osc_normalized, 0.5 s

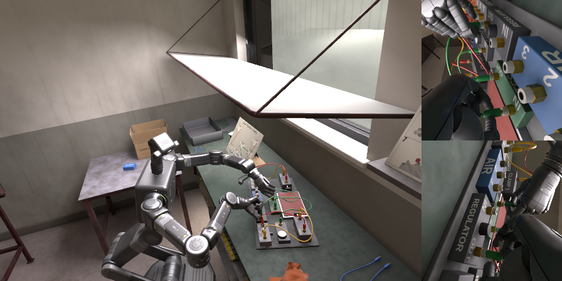R 587 -131 69, 68 -27 -68, 37 93 0, 14, tips 17 27 107, 17 67 107, 6 44 74, -10 40 66, -22 39 60. L 682 18 68, 75 -2 -66, 2 100 -2, 0, tips 15 -36 105, 18 -57 108, 7 -45 62, -10 -43 56, -22 -42 51. Base. Camera 479 -1202 1025, -8 90 -42, 99 3 -13

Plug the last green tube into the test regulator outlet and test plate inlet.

[0.000, 0.000, 0.000, 0.000, 0.000, 0.000, 0.71, 0.000, 0.000, 0.000, 0.000, 0.000, 0.000, 0.000, 0.000, 0.000, 0.000, -0.001, -0.009, 0.000, 0.000, 0.000, 0.013, -0.005, -0.036, 0.000, 0.000, 0.000, 1.00, 0.000, 0.000, 0.000, 0.000, 0.000, 0.000, 0.000, 0.000, 0.000, 0.000, 0.000, 0.000, 0.000, 0.000, 0.000, 0.000, 0.000, 0.000]
